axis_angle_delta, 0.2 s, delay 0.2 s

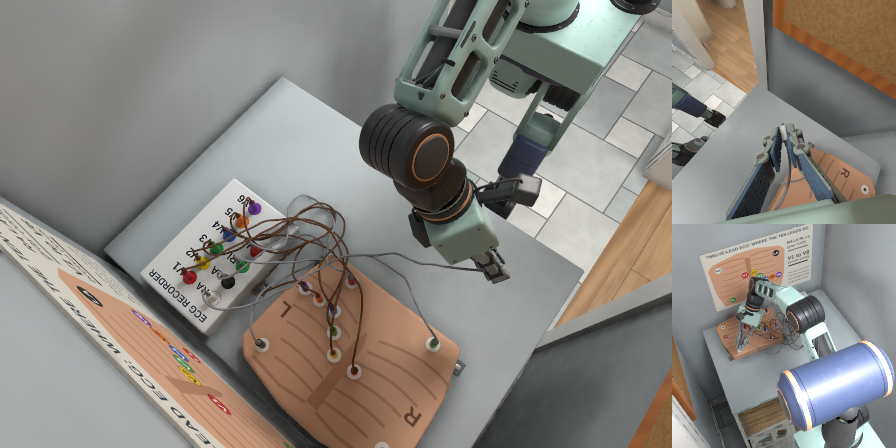R 536 196 214, -18 48 -86, 68 69 24, 10. Base. Camera 800 171 828, -28 -28 -92, -61 79 -5

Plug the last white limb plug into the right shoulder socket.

position: 8.1 0.4 3.1; rotation: -0.40 -0.76 0.51 16.9; gripper: 0.5
base: 0.0 0.0 0.0
